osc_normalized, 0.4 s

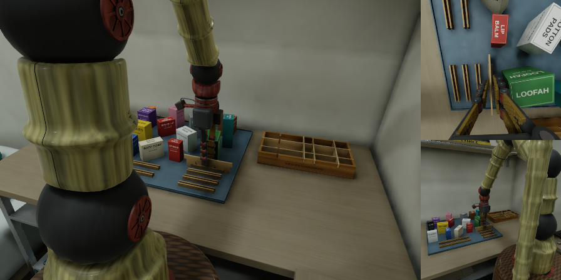R 508 -88 49, -1 0 -100, 98 -22 0, 13. Base. Camera -209 -159 515, 87 7 -49, 9 -100 1

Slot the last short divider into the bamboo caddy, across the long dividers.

[0.000, 0.000, 0.000, 0.000, 0.000, 0.000, 1.00, 0.000, 0.000, 0.000]
